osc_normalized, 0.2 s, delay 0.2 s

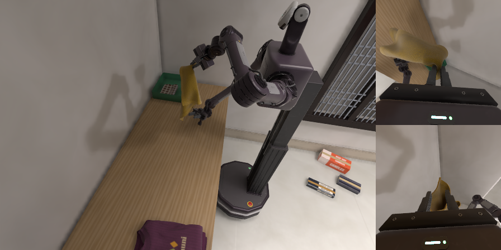R 502 -6 229, 41 79 45, -88 47 0, 34. L 500 57 648, 58 -40 -71, 58 -40 70, 10. Base. Camera 338 999 1145, 14 -70 -70, -98 -21 2

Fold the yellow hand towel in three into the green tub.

[0.000, 0.000, 0.000, 0.000, 0.000, 0.000, 0.38, 0.000, 0.000, 0.000, 0.000, 0.000, 0.000, 0.90, 0.000, 0.000, 0.000]
